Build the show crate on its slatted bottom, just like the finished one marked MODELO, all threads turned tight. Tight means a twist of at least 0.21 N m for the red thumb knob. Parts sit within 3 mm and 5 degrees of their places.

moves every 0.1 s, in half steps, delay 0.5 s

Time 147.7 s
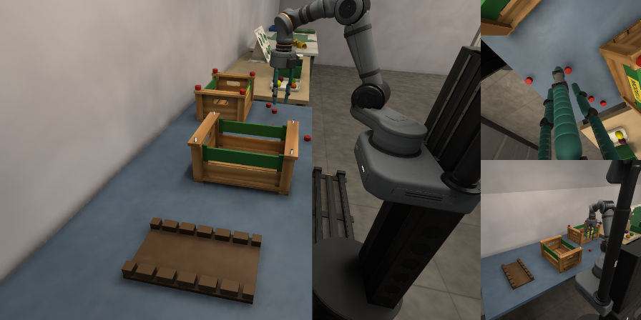C534 R545603522502600497400502507050e586514490

R498522498
hold
R500500500
hold
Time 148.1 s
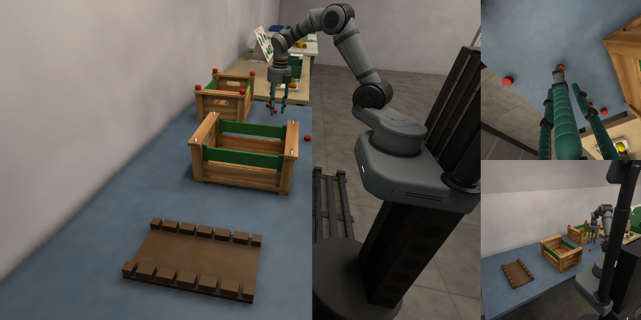C534 R545621531502600497400502504050e582520498

R498510500
R498528498500504500500
R498542498500504502500
R498546498
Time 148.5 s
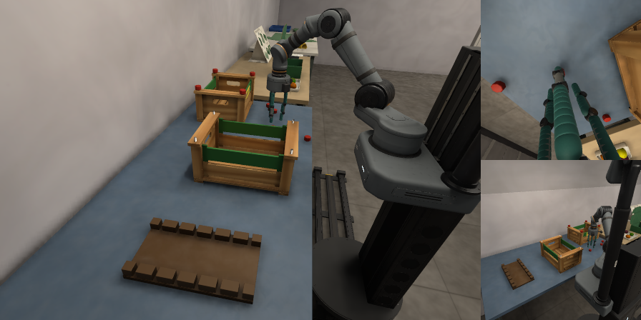C534 R545627532501600499400501503050e581523499

R498540500
R498532500500500500500
R500522500
R500510500
